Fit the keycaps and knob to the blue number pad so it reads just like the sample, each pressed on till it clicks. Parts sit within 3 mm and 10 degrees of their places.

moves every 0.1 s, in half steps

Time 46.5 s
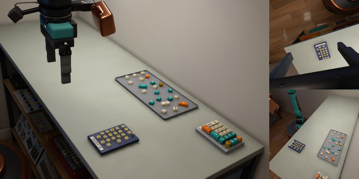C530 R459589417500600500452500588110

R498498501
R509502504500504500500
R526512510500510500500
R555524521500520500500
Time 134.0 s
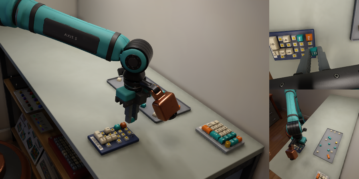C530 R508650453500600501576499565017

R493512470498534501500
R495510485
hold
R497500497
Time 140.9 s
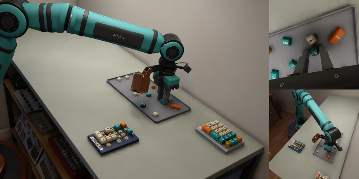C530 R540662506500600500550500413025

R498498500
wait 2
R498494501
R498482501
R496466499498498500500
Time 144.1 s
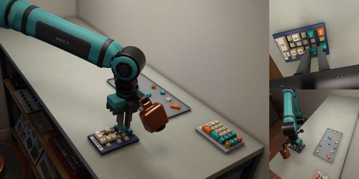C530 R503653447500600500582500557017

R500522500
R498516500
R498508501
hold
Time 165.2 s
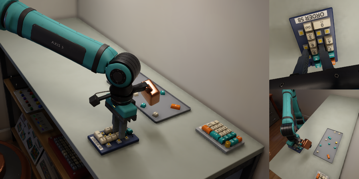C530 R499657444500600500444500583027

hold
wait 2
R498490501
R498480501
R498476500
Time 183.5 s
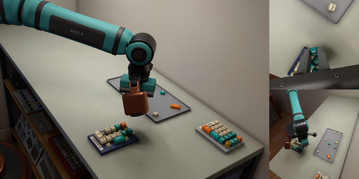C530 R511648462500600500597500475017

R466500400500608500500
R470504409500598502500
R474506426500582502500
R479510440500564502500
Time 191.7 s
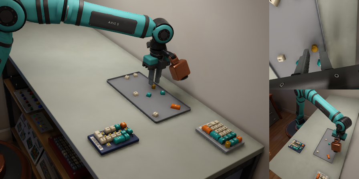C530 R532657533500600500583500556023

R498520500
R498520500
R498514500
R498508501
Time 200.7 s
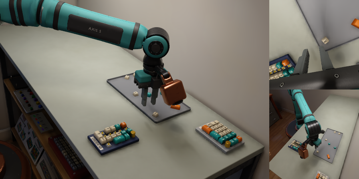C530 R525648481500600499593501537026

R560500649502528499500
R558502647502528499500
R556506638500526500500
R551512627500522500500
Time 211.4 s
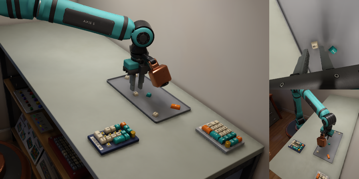C530 R513656516500600500586500552026

hold
hold
hold
R498508501
R498518501500498500500
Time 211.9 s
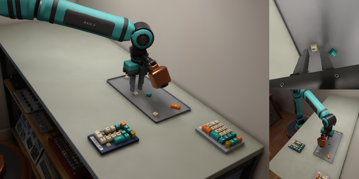C530 R513657516500600500586500552026

R498526501
R498526501
R498520501
R498512501
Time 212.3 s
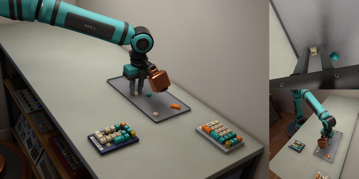C530 R513662516500600500585500552026

hold
R498500500500500500474
hold
hold
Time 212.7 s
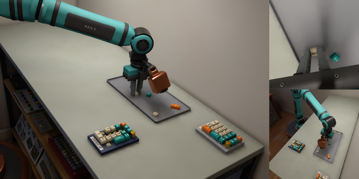C530 R513662516500600500585500552017

hold
R496496501
R496482501
R496466499500498500500
R494446490500486498500
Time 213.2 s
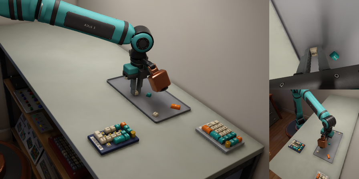C530 R513660516500600500585500553017

R493438478500470498500
R487438460500446500500
R484446445500426500500
R479460429498406500500
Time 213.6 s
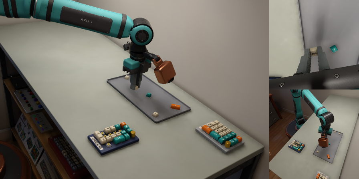C530 R512652511500600500571500571017

R476472418500392500500
R475482412498384500500
R474490410500380500500
R474496410500378500500
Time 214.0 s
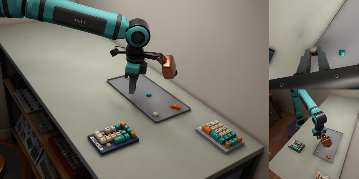C530 R508648496500600500510500600017

R472496409500376500500
R474496410500376500500
R474496408500376500500
R474498410500378500500
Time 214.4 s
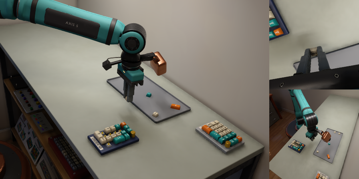C530 R505648482500600500445500584017

R474498410500378500500
R474498410500378500500
R474496408498378500500
R474498408498376500500
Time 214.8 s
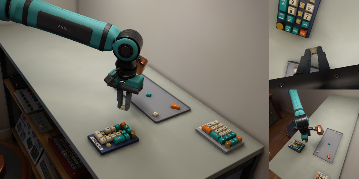C530 R501648468500600500405500532017

R474498410498378500500
R474502416500386500500
R476504425500396502500
R480506436500414502500
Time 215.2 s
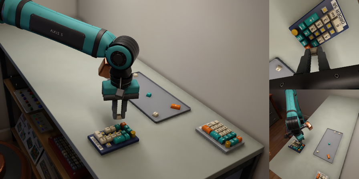C530 R498649454500600501404501471017

R483510449498430501500
R488512462498450500500
R491514475498466500500
R495510486500480500500
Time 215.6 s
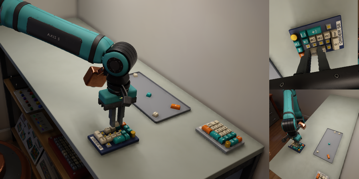C530 R496651448500600500416500446017

R495504495
hold
hold
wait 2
R500506500
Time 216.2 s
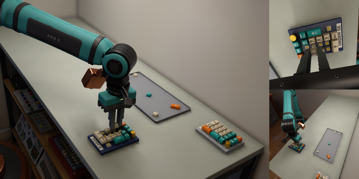C530 R496652448500600500418500443017

R500516500
R500524500
R500524500
R498518500
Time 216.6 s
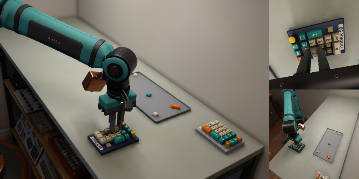C530 R496655448500600500417500444017

R498512501
hold
hold
hold
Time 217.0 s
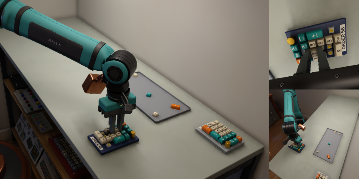C530 R496657448500600500417500444017

hold
R498498500500500500510
R498498500500500500505
hold
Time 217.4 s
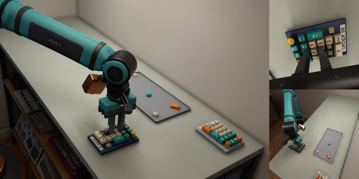C530 R496657448500600500417500444022

hold
R498490501
R498480501
R498476501
R496480501
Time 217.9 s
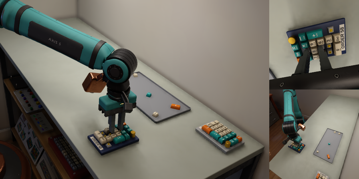C530 R496655448500600500417500444022

hold
hold
hold
R498496501498500500478
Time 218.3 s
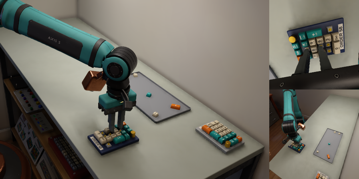C530 R496654448500600500417500444022

hold
hold
hold
R498504500
R498516500
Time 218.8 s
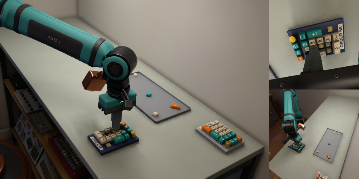C530 R496654448500600499417500444000

R498526500
R498534501
R498530501
hold
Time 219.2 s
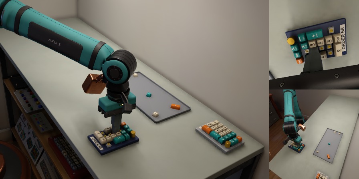C530 R496657448500600499417500444000

R498524501502500500500
hold
hold
hold
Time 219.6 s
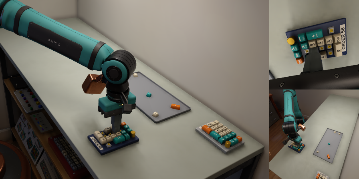C530 R496657448501600500417500444000

R498496501
R499470504
R506458520500496500500
R515450541500490500500
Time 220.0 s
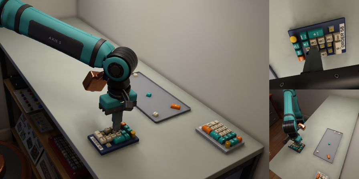C530 R497654449500600500418500443000

R526458572500482500500
R541468598500476500526
R553478623500470500500
R561484642500466498500
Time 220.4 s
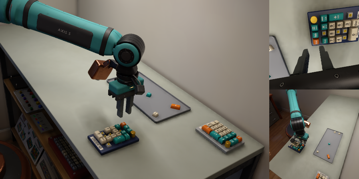C530 R504649464500600500426500433026

R567490653500464498500
R568494658500462498500
R568498659500462500500
R568502659502462500500
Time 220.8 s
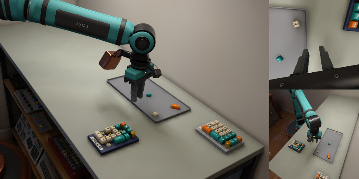C530 R513648485500600499439500421026

R564508650502464500500
R558512637502468499500
R547520614500474498500
R538526591500480498500
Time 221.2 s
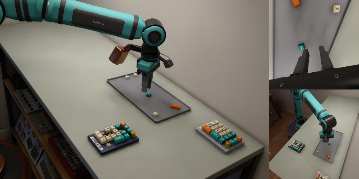C530 R523650507500600500454500411026

R526534566500484500500
R519536543
R509528525502494500500
R504514511
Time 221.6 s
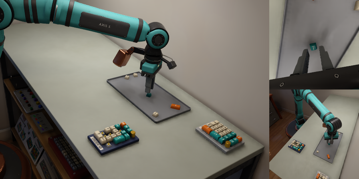C530 R527656516500600500461500408026

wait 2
R498498501
hold
R498504501
R500512500
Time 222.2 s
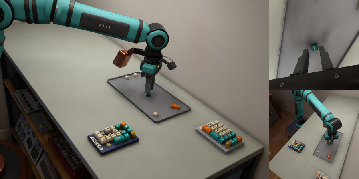C530 R527657517500600500461500408026

R500522500
R500526500
R498524500
R498516500
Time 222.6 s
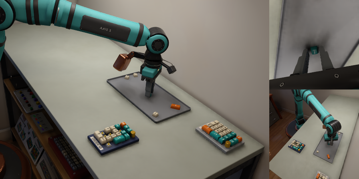C530 R527661517500600500461500408026

R498508500
hold
R498500501500500500474
hold
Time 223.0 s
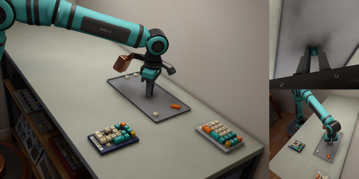C530 R527662516500600500461500408018

hold
hold
R498490501
R498474501
R494456492500508500500
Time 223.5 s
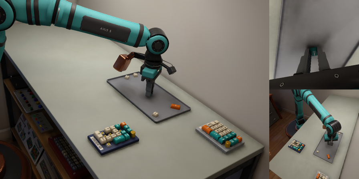C530 R527661517500600500461500408017

R487440476500520500500
R477436456499542498500
R468440433498562500500
R459450410499584498500
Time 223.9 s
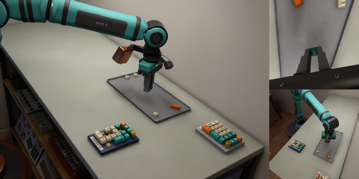C530 R524652509500600500441500419017

R453464393500600500500
R448478379500610500500
R445488376500616500500
R443494374500618500500
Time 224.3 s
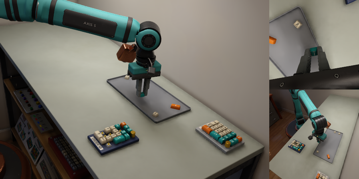C530 R517648491500600500406500466017

R443496374500620500500
R444498372500620500500
R444498372498620500500
R444500378498616500500
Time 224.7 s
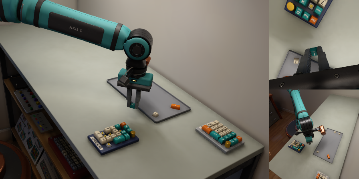C530 R508648471500600501405500531017

R448502387498608500500
R455504401498594500500
R463506420498576500500
R471510438498558500500
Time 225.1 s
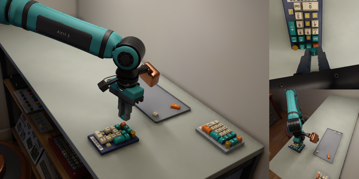C530 R502649455500600500432500573017

R479514458500540500500
R486512474500526500500
R491508486
hold
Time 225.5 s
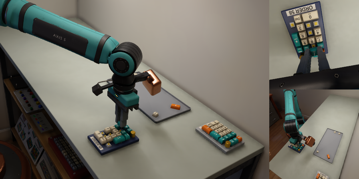C530 R500652451500600500443500582017

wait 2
R498496501
R498498501
R498506501
R498518500
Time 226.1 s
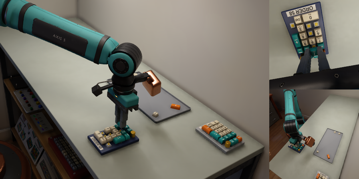C530 R500652450500600500443500582017

R498524500
R498526500
R498518500
R498512501
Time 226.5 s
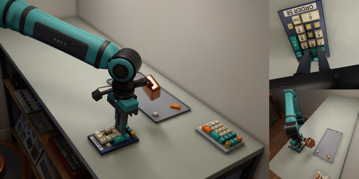C530 R500656450500600500443500582017

hold
hold
hold
hold
R498500501500500500510
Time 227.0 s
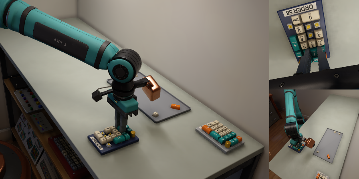C530 R500657450500600500443500582017

R498500501500500500505
hold
hold
R498494500
